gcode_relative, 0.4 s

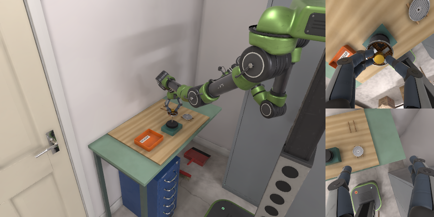R 443 -342 1134, 50 -17 -85, -20 -98 8, 126, tips 0 -75 146, 12 74 147, -12 74 147. L 607 -48 1029, 0 1 -100, -75 -66 -1, 26, tips 0 22 145, 12 -21 147, -12 -21 147. Base. Camera -57 962 1795, 50 -68 -53, -80 -60 2

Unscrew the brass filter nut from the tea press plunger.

T1 G91 G1 X0.0 Y-0.4 Z-0.1
T2 G91 G1 X0.0 Y0.0 Z0.0 A0.0 B0.4 C-7.5 S25.9
